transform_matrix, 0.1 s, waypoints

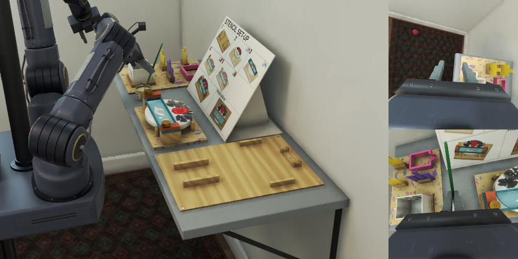R 413 356 106, 63 5 -78, -4 -99 -10, 5. L 248 600 164, 23 49 -84, 96 0 27, 45. Base. Camera 42 -1453 838, 25 85 -47, 96 -29 -1
right matrix: 0.777 -0.038 0.629 0.413 -0.091 -0.994 0.053 0.356 0.623 -0.099 -0.776 0.106; gripper: 0.005
left matrix: -0.135 0.963 0.232 0.248 0.871 0.004 0.491 0.600 0.472 0.268 -0.840 0.164; gripper: 0.045
base: 0.000 0.000 0.000

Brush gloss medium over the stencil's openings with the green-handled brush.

right matrix: 0.776 -0.038 0.630 0.413 -0.087 -0.995 0.048 0.355 0.625 -0.091 -0.775 0.095; gripper: 0.000
left matrix: -0.130 0.964 0.234 0.248 0.873 -0.001 0.487 0.600 0.469 0.268 -0.841 0.164
base: 0.000 0.000 -0.001
